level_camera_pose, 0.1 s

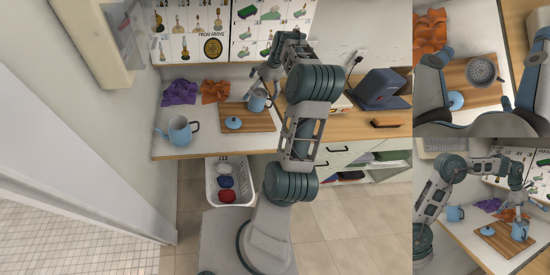R 291 500 709, 5 94 35, 61 25 -75, 150, tips 0 -84 158, 124 0 138, 0 85 158, -124 0 138. Base. Camera 679, 0 80 60, 100 0 0
R573625427505594535561525425150t500500500i500500500m500500500r500500500 B500500500

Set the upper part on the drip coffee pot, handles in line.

R573625427504592539570525433131t500511500m500489500
